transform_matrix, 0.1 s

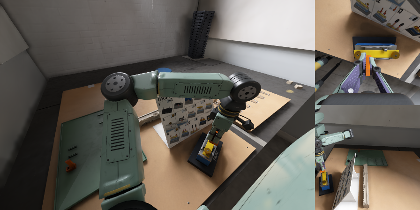R 345 -400 176, 0 0 -100, 37 -93 0, 7. Base. Camera 230 -45 575, 67 -41 -62, -52 -86 0
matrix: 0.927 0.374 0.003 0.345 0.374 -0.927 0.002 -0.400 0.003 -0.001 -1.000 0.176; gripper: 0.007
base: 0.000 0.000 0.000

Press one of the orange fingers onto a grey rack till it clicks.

matrix: 0.929 0.370 -0.002 0.344 0.370 -0.929 -0.004 -0.404 -0.003 0.003 -1.000 0.176; gripper: 0.000
